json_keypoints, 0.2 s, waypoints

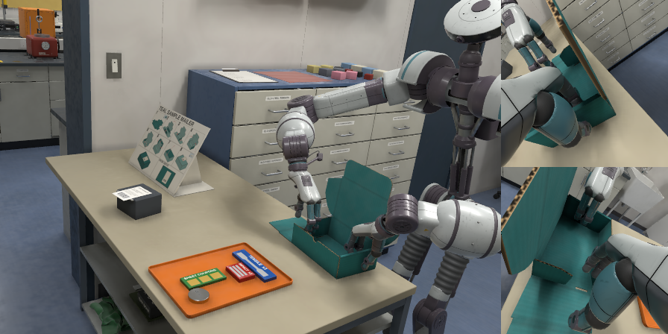R 609 -87 66, -2 -9 -100, 21 97 -9, 80, tips 21 8 153, 30 108 155, 5 109 154. L 571 164 34, 0 0 -100, -1 100 0, 3, tips 21 -50 151, 28 -72 153, 5 -74 153. Base. Camera 1571 1039 759, -51 -79 -33, -85 51 9
{"right": {"points": [612.3, -76.6, 185.1, 599.0, -136.0, 70.1, 619.9, -38.3, 61.0], "thumb": [21.1, 7.8, 153.4], "index": [29.8, 108.4, 154.5], "middle": [5.5, 108.6, 154.3]}, "left": {"points": [571.0, 164.3, 154.3, 571.2, 175.5, 34.2, 571.5, 152.4, 34.3], "thumb": [20.6, -49.7, 150.7], "index": [28.0, -72.5, 153.1], "middle": [5.1, -73.8, 153.1]}, "base": [0.0, 0.0, 0.000]}

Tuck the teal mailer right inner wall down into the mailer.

{"right": {"points": [606.8, -116.9, 190.2, 593.5, -175.7, 74.9, 614.4, -77.9, 66.3], "thumb": [21.2, 7.7, 153.3], "middle": [5.2, 108.8, 154.4]}, "left": {"points": [571.2, 164.0, 143.4, 570.6, 174.5, 23.4, 570.9, 154.5, 23.4], "thumb": [25.9, -79.0, 137.1], "index": [28.8, -51.8, 144.3], "middle": [6.0, -63.4, 148.7]}, "base": [-0.1, 0.0, 0.000]}
